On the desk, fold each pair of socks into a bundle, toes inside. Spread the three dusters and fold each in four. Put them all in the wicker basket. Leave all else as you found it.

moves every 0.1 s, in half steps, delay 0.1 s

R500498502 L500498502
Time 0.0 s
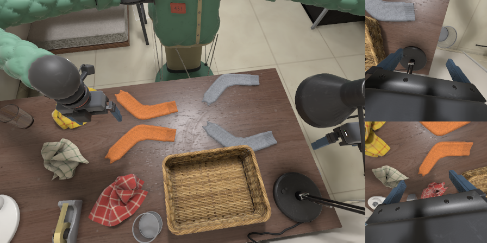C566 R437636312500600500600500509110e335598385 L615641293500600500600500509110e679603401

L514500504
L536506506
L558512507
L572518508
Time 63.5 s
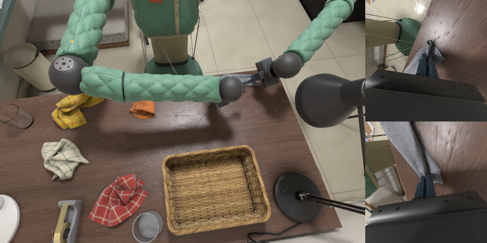C566 R530684363481588543536547419003e415617343 L583684387481589542536547419003e671624462

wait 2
R500498502500500500510 L498496502500500500510
R498498502500500500505 L498496502500500500504
R498496500500500500511 L498496500500500500510
hold
R500496500500500500511 L500494500500500500519
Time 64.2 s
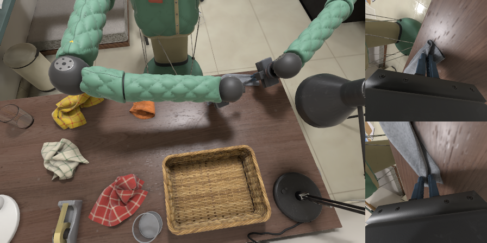C566 R530684363481588543536547419014e415617343 L582684387481588543536547419008e671624462

R500494498 L500494500
R500492498500500500510 L500492498500500500510
R500490496 L501492494
R503490492500500500506 L503488492500500500506
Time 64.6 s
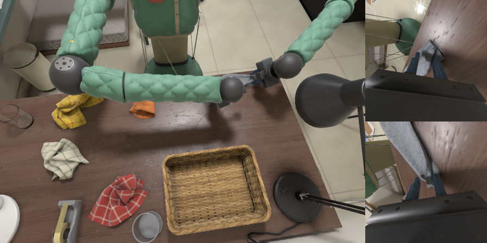C566 R530683362481588543536547419033e416617343 L583683386481588543536547419034e671624461

R506478485 L504478484
R508468479498500500503 L506466479
R508462479494504499500 L511462477496496498500
R508464483490510497500 L516464484493490493500
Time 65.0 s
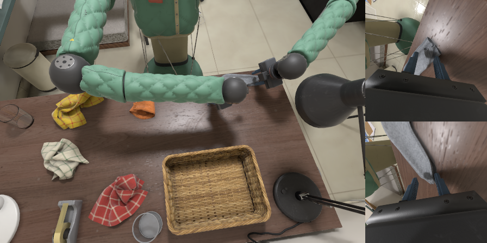C566 R532679358481589542535546419042e417613344 L584678382481588542536547419040e670623460

R501470490484518496500 L519474492487486488500
R496476496478524496500 L523480497481482486503
R492482497476526497500e481464504 L526484501481478486500
R490484499476526497500e479462506 L530486501479478486500
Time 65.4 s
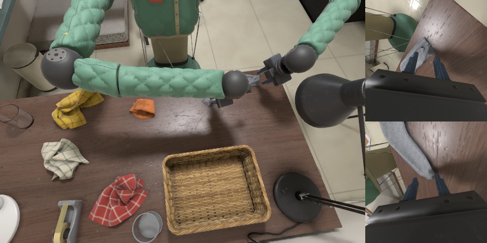C566 R532673356488594533524535409042e412606344 L589674380484594531549535420043e672621467

R490486497476526495500 L532488502481480486500e504496539
R488488497476528495500 L536488500481478486500
R488488497476528497500 L536488500479478486500
R488490499476526497500 L536494502479478486500
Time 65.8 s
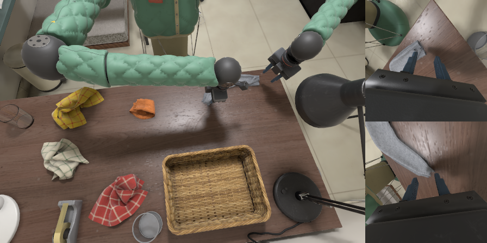C566 R530671355496598518506518402042e407597346 L597671380490598515564518426043e673620477

R492492499476526497500 L538494504481478486500
R494494499478526496500 L536494504483478486500
R496496502484530498500 L536496504489476489500
R495498506494534499500 L534498506494472495500
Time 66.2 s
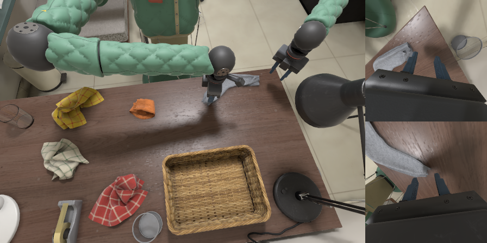C566 R529670355500600501486501401042e405591348 L605671380499600501577502436043e674621486

R497500508498536500500 L535498508498468498500
R497500510500536500500 L533496510500468500500
R499500512500536500500 L535496510500466500500
R499502512500536500500 L537496512500466500500
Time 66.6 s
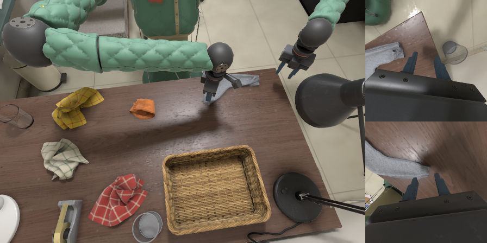C566 R529671356500600500460500408042e405589348 L613671382500600500590500456043e674621493

R497504512500534500500 L535496510500468500500
R497504510500530500500 L531496510500472500500
R497504510500524500500 L525496509500478500500
R497504508500518500500 L519496506500484500500
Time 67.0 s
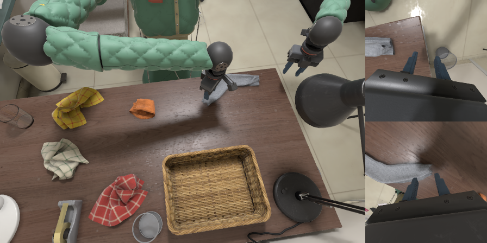C566 R529672358500600500440500420042e406589348 L620671384500600500597500477043e674621498

R497500506500512500500e510500499 L509496505500490498500
hold
L498496502500500500500
hold
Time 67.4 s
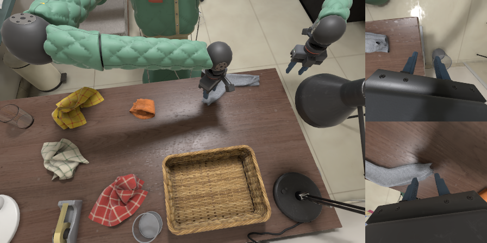C566 R529673359500600500434500425042e406588348 L622671384500600500599500483043e673621499

R498500500
R500506500
R500514502
R500522502
